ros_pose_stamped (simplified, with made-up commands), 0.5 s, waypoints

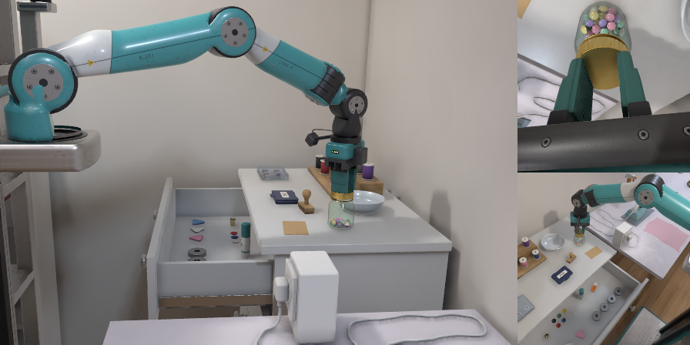R 829 50 919, 1 0 -100, 67 74 1, 26. Camera 506 -1083 1229, 11 97 -24, 99 -11 2
pose: {position: {x: 0.8290, y: 0.0504, z: 0.9186}, orientation: {x: 0.361, y: 0.933, z: 0.003, w: 0.003}}
gripper: {position: 0.0265}

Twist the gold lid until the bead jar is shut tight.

pose: {position: {x: 0.8235, y: 0.0488, z: 0.8906}, orientation: {x: 0.425, y: 0.905, z: 0.001, w: -0.003}}
